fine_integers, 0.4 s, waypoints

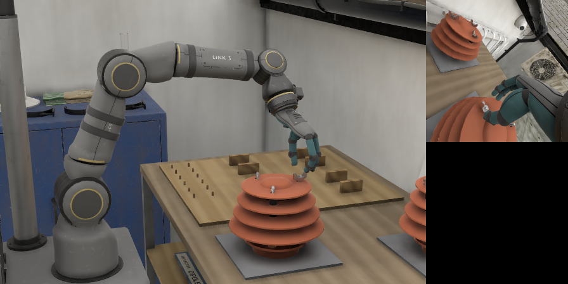R 507 -83 192, -1 1 -100, 28 -96 -1, 34, tips 12 16 104, 20 62 106, 6 62 105. Base. Camera -31 -1295 628, 26 92 -28, 96 -28 -1
50705,-8259,19159,-30995,-4442,88,3356,1210,1627,10417,2034,6248,10552,556,6238,10527,0,0,0

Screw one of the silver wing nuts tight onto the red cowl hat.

50646,-8154,19189,-25053,-18824,88,3396,1222,1601,10419,2040,6268,10555,553,6246,10523,-7,15,0
